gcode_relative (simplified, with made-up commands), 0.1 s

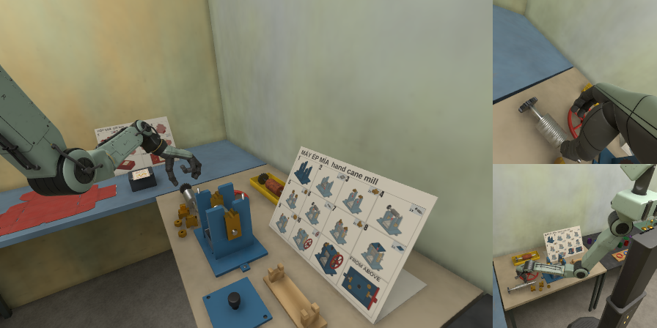R 517 425 131, 3 -4 -100, 100 8 3, 64, tips 19 15 149, 31 98 150, 9 98 150, -13 48 80. Base. Camera 261 -510 553, 47 79 -38, 83 -54 -10

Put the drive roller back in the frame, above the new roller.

G91 G1 X3.2 Y8.6 Z-11.2 A0.5 B0.4 C-3.0 S64.3
